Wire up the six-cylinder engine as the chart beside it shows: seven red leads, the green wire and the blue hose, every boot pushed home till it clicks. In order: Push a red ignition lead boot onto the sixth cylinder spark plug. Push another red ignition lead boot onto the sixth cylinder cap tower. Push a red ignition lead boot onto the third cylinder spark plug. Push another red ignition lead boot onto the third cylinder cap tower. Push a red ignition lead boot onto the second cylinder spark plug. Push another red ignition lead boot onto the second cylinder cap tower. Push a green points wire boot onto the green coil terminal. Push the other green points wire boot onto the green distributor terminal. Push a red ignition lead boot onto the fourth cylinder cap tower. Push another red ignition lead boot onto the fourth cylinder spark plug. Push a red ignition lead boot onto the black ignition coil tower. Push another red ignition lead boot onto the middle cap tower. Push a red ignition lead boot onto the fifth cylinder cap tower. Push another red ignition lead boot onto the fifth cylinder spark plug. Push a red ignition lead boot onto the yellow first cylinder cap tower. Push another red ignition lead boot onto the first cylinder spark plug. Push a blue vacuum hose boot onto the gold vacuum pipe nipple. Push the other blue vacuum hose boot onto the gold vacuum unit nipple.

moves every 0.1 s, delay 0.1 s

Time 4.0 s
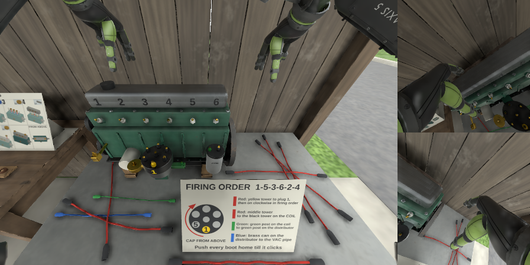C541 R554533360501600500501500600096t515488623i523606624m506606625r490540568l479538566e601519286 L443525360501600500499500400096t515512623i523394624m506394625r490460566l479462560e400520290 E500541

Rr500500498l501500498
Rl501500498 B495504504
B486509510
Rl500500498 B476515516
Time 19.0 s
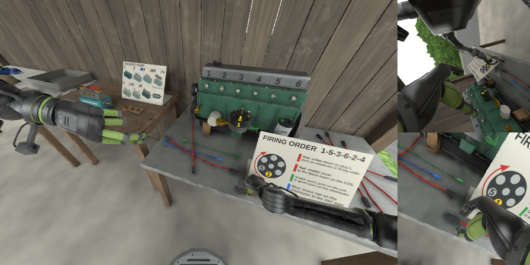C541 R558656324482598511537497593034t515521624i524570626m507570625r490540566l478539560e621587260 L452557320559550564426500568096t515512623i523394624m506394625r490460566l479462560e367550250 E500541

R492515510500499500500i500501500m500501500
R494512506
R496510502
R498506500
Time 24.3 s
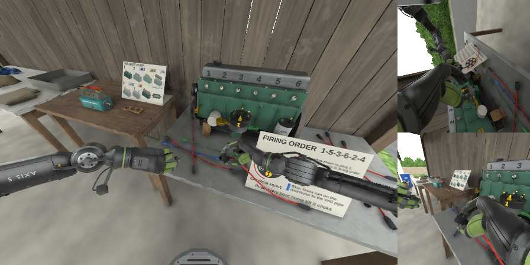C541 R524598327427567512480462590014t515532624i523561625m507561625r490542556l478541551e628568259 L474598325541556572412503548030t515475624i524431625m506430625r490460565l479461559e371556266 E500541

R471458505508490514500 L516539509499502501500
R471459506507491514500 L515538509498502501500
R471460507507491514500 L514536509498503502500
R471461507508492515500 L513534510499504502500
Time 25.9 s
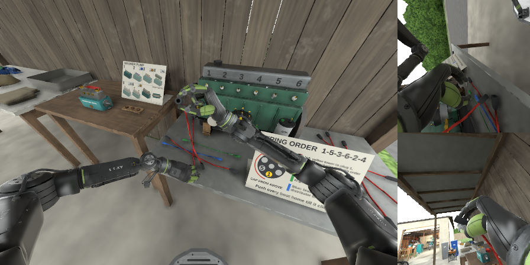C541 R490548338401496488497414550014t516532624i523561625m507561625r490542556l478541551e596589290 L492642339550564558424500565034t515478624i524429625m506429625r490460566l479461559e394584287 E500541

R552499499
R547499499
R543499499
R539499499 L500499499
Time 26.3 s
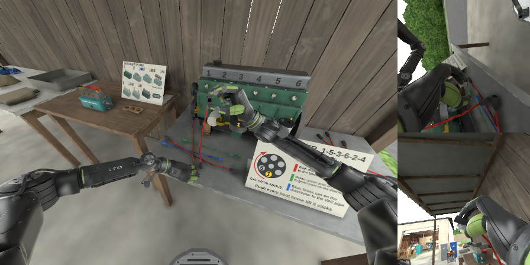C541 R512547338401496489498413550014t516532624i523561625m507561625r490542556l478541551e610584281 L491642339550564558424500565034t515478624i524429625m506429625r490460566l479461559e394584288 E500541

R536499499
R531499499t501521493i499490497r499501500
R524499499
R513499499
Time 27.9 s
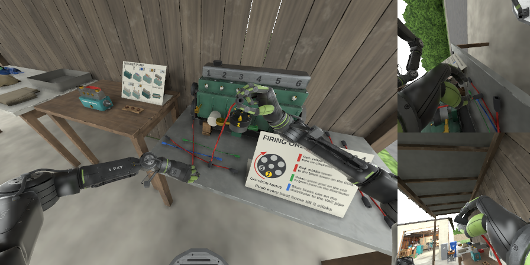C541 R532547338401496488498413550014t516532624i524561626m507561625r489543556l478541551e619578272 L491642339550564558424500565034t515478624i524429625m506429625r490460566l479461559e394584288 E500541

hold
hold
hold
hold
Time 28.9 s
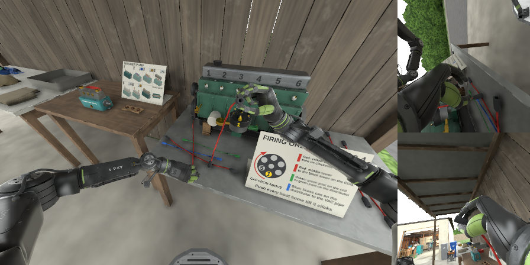C541 R532547338401496488498413550014t516532624i524561626m506561625r489543556l478541551e619578272 L491642339550564558424500565034t515478624i524429625m506429625r490460566l479461559e394584288 E500541

hold
hold
hold
hold
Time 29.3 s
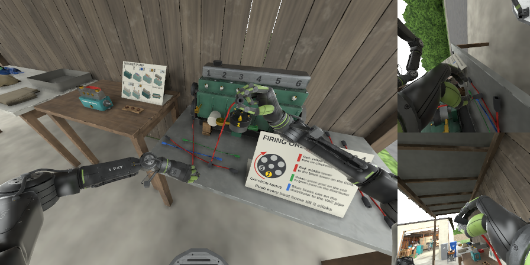C541 R532547338401496488498413550014t515532624i524561626m506562626r489543556l478541551e619578272 L491642339550564558424500565034t515478624i524429625m506429625r490460566l479461559e394584288 E500541

hold
hold
hold
hold
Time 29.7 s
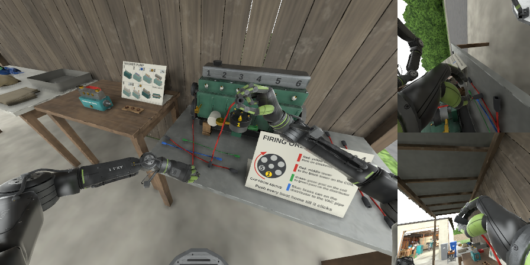C541 R532547338401496488498413550014t515532624i524561626m506562626r489543556l478541551e619578272 L491642339550564558424500565034t515478624i524429625m506429625r490460566l479461559e394584288 E500541

hold
hold
L507505506500499498500
L516512515501499496500
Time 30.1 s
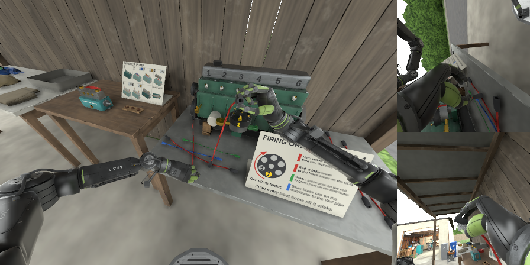C541 R532547338401496488498413550014t515532624i524561626m506562626r489543556l478541551e619578272 L491642339550564558424500565034t515478624i524429625m506429625r490460566l479461559e394584288 E500541

R499499499 L523518521502499495500
L527521525504499495500
L528523527506499496500
L527522527508500497500
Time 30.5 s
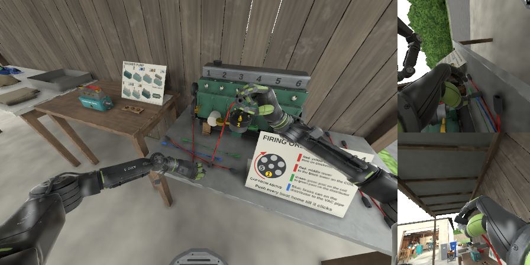C541 R531547338401496488498413550014t515532624i524561626m506562626r489543556l478541551e618578272 L501650348553559560423503564034t515478624i524429625m506429625r490460566l479461559e405594290 E500541

L523518523508500498500
L519515520507500498500
L514512516505501499500
L510509512
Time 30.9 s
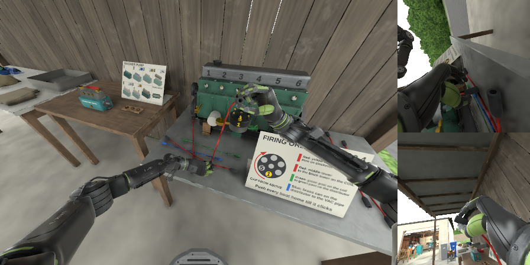C541 R531547338401496488498413550014t515532624i524561626m506562626r489543556l478541551e618578272 L511658359556551566424500565034t515478624i524429625m506429625r490460566l479461559e422603292 E500541

L507505510
L506504508
L504503505
Rt501520493m499490495 L502501503
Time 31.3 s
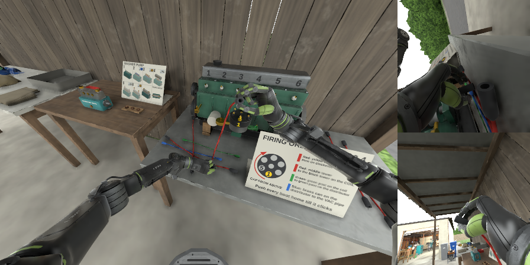C541 R531547338401496488498413550014t515532624i524561626m506562626r489543556l478541551e618578272 L515662364557549566424499565034t515478624i524429625m506429625r490460566l479461559e431605294 E500541

hold
hold
L499499499
hold
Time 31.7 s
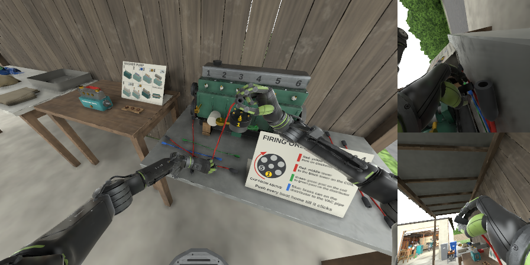C541 R531547338401496488498413550014t515532624i524561626m506561625r489543556l478541551e618578272 L516662365556549566424499565034t515478624i524429625m506429625r490460566l479461559e433605294 E500541

Lt500499500i500501500
Lt500496500i500504500m500504500
hold
Lt500496500i500504500m500504500
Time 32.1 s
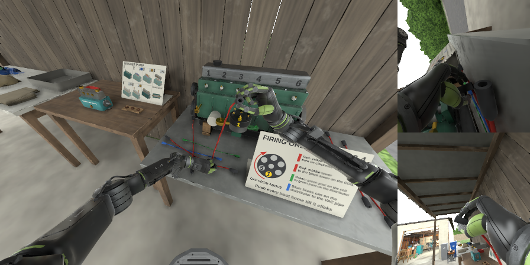C541 R531547338401496488498413550014t515532624i524561626m506561625r489543556l478541551e618578272 L516662365556549566424499565032t515477624i524430625m506429625r490460566l479461559e433605294 E500541

Lt500497500i500504500m500504500
Lt500497500i500504500m500504500
Lt500497500i500505500m500504500
Lt500497500i500505500m500504500
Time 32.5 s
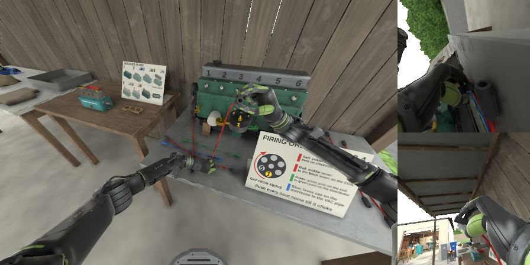C541 R531547338401496488498413550014t515532624i524561626m506561625r489543556l478541551e618578272 L516662365556549566424499565022t515472624i524436625m506435625r490460566l479461559e434605294 E500541

Lt500497500i500505500m500504500
Lt500499500i499500500m500504500
Lt500501500i500499500m500504500
Lt500497500i500502500m500500499
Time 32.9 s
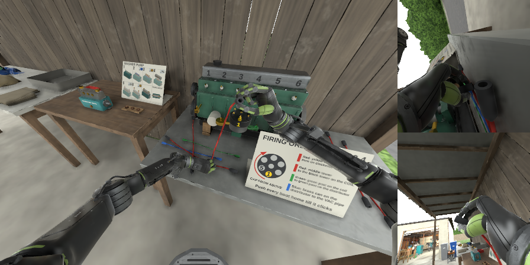C541 R531547338401496488498413550014t515532624i524561626m506561625r489543556l478541551e618578272 L516662365556549566424499565017t515471624i524439626m506439625r490460566l479461559e433605294 E500541

Lt500494499i500504499m500500499r500500498l500500499
Lr500500497l500500497
Li499504499m500502500r500500497
Lr500500497l501500498
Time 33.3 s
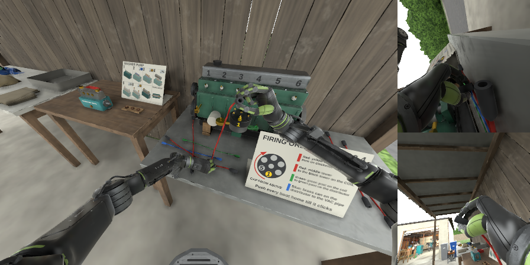C541 R531547338401496488498413550014t515532624i524561626m506561625r489543556l478541551e618578272 L516662365556549566424499565016t515470625i524440625m506439625r490460564l478461558e433605294 E500541

Lt501495499r500499498l501499498
Lr500499498
hold
hold
Li500503499
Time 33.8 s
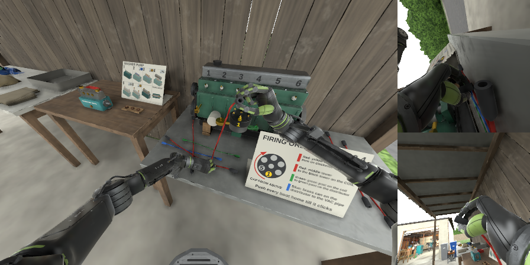C541 R531547338401496488498413550014t515532624i524561626m506561625r489543556l478541551e618578272 L516662365556549566424499565015t515470625i524440626m506440625r490459561l479460555e433605294 E500541

Lt500498500i500501500m500501500
Lt500501500i500499500m500499500
Lt500502500i500498500m500497500
Lt500504500i500496500m500495500
Lt500506500i500492500m500493500r500500502l500501501
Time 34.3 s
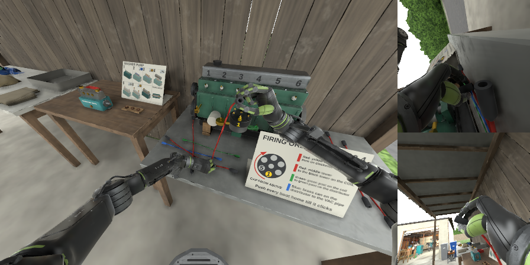C541 R531547338401496488498413550014t515532624i524561626m506561625r489543556l478541551e618578272 L516662365556549566424499565018t515472625i524439626m506438625r490459561l479460555e433605294 E500541

Lt500503500l500501502
Lr500501503l500501503
Lt500499500r500500502
L499499498r500500502l500500502
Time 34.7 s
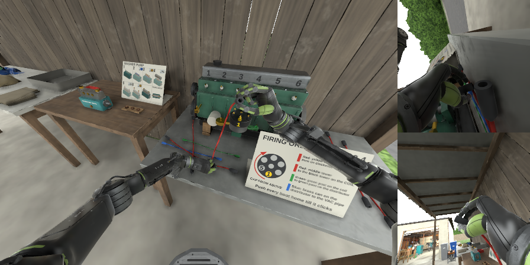C541 R531547338401496488498413550014t515532624i524561626m506561625r489543556l478541551e618578272 L516662365556549566424499565030t515476625i524431626m506432625r490460564l479461557e433605294 E500541

L498499497i500501500r500500502l500500502
L497499497
L497499497
hold
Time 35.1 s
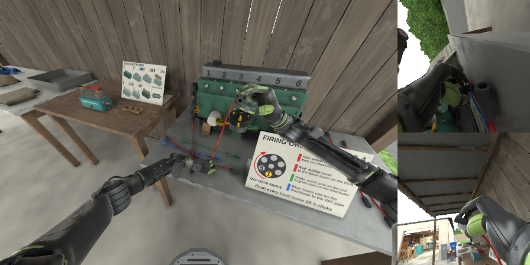C541 R531547338401496488498413550014t515532624i524561626m506561625r489543556l478541551e618578272 L515662364556549566424499565029t515475625i524432626m506431625r490460566l478461560e433605294 E500541

hold
L499498499
Lt500493500i500507500m500505500
hold
Lt500494500i500507500m500505500
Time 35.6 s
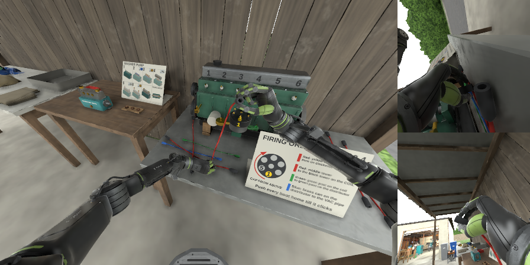C541 R531547338401496488498413550014t515532624i524561626m506561625r489543556l478541551e618578272 L515662364556549566424499565022t515472625i524436626m506434626r490460566l478461560e432605293 E500541

Lt500494500i500507500m500505500
Lt500498499i500503499m500501499
Lt501494498i499503499m500502499r500500499l501500499
Lt501493498r500500497l501500497
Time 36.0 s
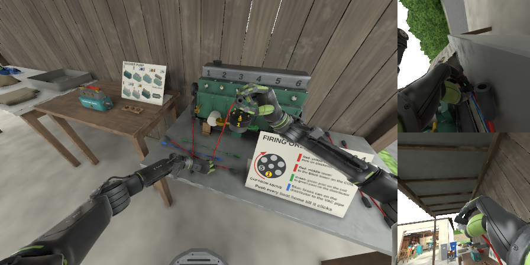C541 R531547338401496488498413550014t515532624i524561626m506561625r489543556l478541551e618578272 L515662364556549566424499565017t514470625i524440626m506437625r490460566l478461560e432605294 E500541

Li499502499
Li499503499r500500497l500500497
hold
hold
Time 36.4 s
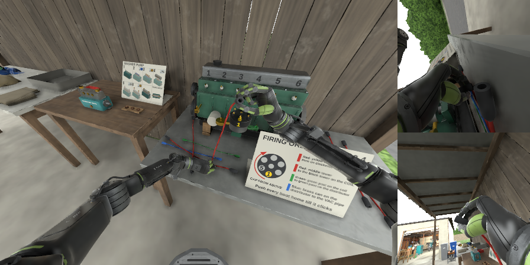C541 R531547338401496488498413550014t515532624i524561626m506561625r489543556l478541551e618578272 L515662364556549566424499565016t515469625i524439626m506436626r490460562l479461556e432605294 E500541

Lt501495499r500499499l500499499
hold
hold
hold
hold
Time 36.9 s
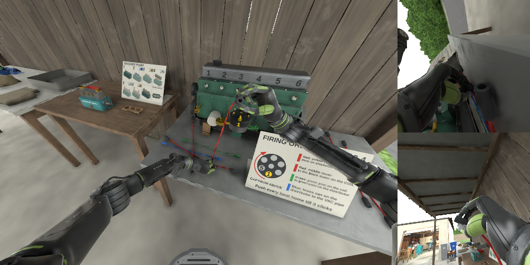C541 R531547338401496488498413550014t515532624i524561626m506561625r489543556l478541551e618578272 L515662364556549566424499565016t515469625i524439626m506436626r490459561l479460555e432605294 E500541

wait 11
Lt500495499
hold
Rt500520493i498489496m500491496
hold
hold
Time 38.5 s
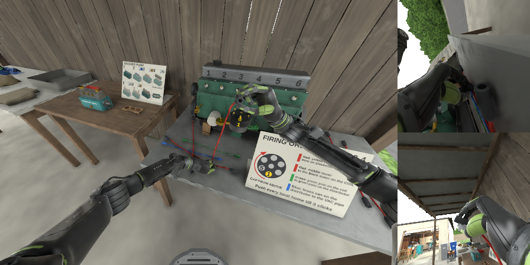C541 R531547338401496488498413550014t515532624i524561626m506561625r489543556l478541551e618578272 L515662364556549566424499565016t515469625i524439626m506436626r490459561l479460555e432605294 E500541

hold
hold
hold
hold
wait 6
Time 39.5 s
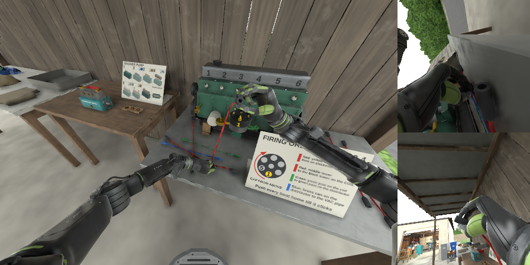C541 R531547338401496488498413550014t515532624i524561625m506561625r489543556l478541551e618578272 L515662364556549566424499565016t515469625i524439626m506436626r490459561l479460555e432605294 E500541

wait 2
Rt501523491i498487495m500489495 L499498499t500492498i500504499m500503499
R499500499t502527489i498486494m500487494 L499495499t501483495i499509497m499508497r499500499
R499501499503501499500i498485494 L497486499499499497500t502474490i498514495m499512495r499499498l500500499
R499503499506502498500t503528489 L494475499498499493500t503471488i497515494m499514494r500500497l500499498
R499507499510504496500t503528488i497487495 L490464498498500491500t504470487i497516493m500515493r500499497
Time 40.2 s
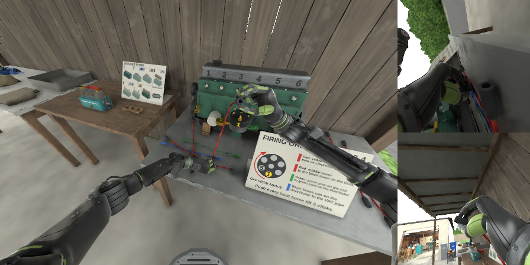C541 R531548338401496489498413549013t514532624i524560625m507561625r489543556l478541551e618578272 L515660364557549566424500565014t514468624i524440626m506437625r490459560l478460555e430605293 E500541

R499512499514505494500 L487457497498500491500t504471488i497516494l500499498
R500515500517506493500 L485453497498499491500r500499498l500499498
R501517501518506493500 L484452496498499492500r500499498
R501517501517506494500 L484452496498500493500
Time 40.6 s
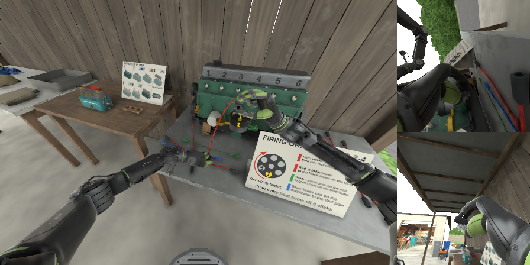C541 R532553338400506496493405531013t514532624i523560625m507561625r489543556l478541551e618579272 L510643363562544565424512564013t514467624i524441626m507437625r490458557l478458552e419602292 E500541

R500517501517505494500 L483452496499500493500
R500517501517505494500 L483455496499500494500
R500515501517506494500 L483456496499499494500
R500514501517506494500 L484457496499499495500
